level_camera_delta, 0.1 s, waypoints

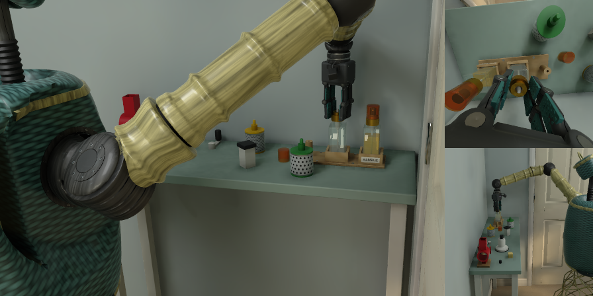R 306 394 1341, 0 100 0, -75 0 67, 33. Camera 544, -2 34 94, 100 7 0

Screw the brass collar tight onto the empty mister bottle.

R500508500500534500490
